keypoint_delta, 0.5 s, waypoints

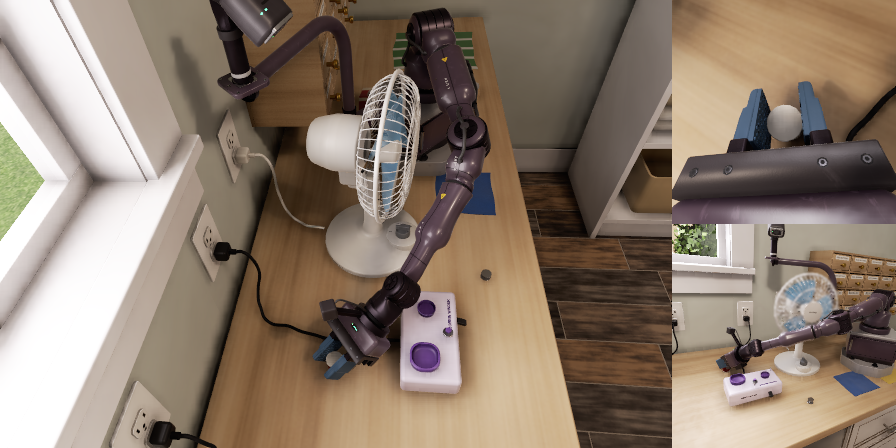R -73 762 350, -71 56 -43, -52 0 85, 29. Camera 802, -6 75 66, 100 8 0

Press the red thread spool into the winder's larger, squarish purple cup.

R505470500485500525515500475
